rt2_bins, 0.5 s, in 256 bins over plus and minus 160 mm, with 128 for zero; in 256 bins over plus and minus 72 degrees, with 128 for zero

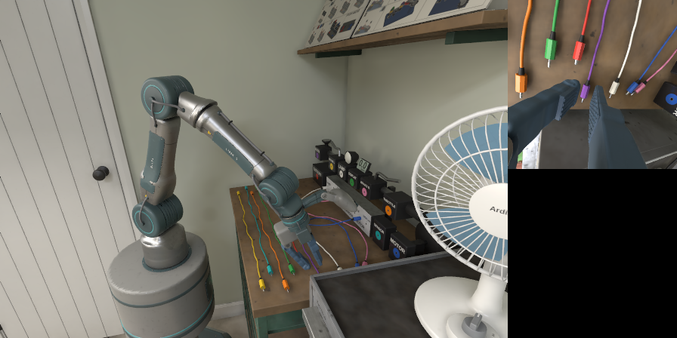R 487 -272 61, 37 -2 -93, 93 1 37, 19. Base. Camera 268 -860 568, 11 93 -35, 99 -14 -7

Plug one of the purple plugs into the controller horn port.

0 132 126 116 128 128 127 201 128 128 128
